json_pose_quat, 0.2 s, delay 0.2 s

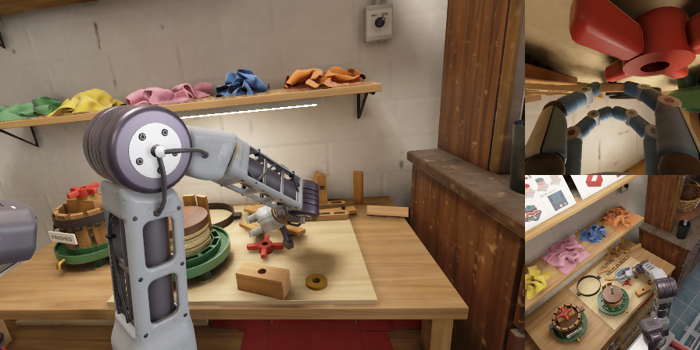R 732 -98 54, 66 52 -54, -62 79 0, 26, tips 19 -21 146, 18 21 146, -18 6 141, -18 -6 141. Base. Camera -54 -240 458, 94 14 -31, 11 -99 -11
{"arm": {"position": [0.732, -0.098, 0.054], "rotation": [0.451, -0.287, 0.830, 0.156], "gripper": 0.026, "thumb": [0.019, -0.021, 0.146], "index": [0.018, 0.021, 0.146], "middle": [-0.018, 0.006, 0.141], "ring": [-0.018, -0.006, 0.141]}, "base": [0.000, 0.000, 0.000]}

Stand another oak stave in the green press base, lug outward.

{"arm": {"position": [0.734, -0.090, 0.103], "rotation": [0.453, -0.350, 0.811, 0.121], "gripper": 0.011, "thumb": [0.019, -0.004, 0.139], "index": [0.018, -0.002, 0.137], "middle": [-0.018, -0.003, 0.137], "ring": [-0.018, 0.002, 0.137]}}
